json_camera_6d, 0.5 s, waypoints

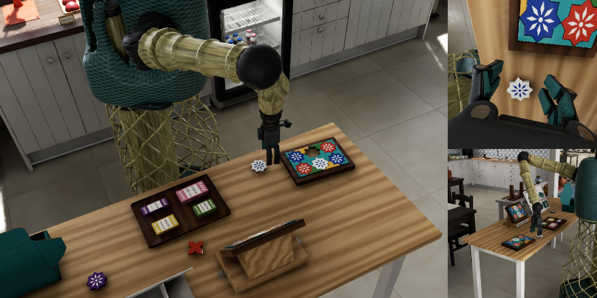R 183 18 1812, 7 73 69, 12 68 -73, 80. Base. Camera 2134, -6 -71 -70
{"arm": {"position": [0.183, 0.018, 1.812], "rotation": [0.990, -0.133, 0.045, 0.124, 0.676, -0.727], "gripper": 0.080}, "base": [0.000, 0.000, 0.000]}

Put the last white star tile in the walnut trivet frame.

{"arm": {"position": [0.137, 0.035, 1.806], "rotation": [0.996, -0.089, 0.012, 0.071, 0.698, -0.712], "gripper": 0.080}, "base": [0.000, 0.000, 0.000]}
